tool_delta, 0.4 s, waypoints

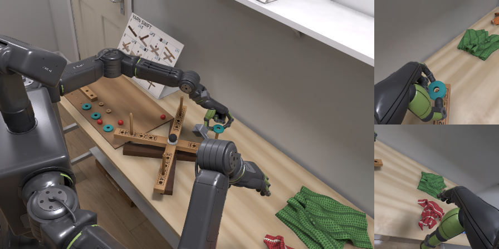R 188 658 480, 0 100 0, 89 0 45, 96, tips 15 -12 123, 21 106 124, 4 106 125, -13 107 122, -28 104 102. L 195 831 884, 12 92 -38, -95 -1 -31, 22, tips 17 -21 106, 17 -72 108, 7 -45 63, -10 -42 56, -22 -42 51. Base. Camera 1023, 6 67 74, 100 -9 0

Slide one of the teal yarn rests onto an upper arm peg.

R500500499500500500500 L496500509501500501485t500496499i500505499m500501501r500501501l500500500 B500500500
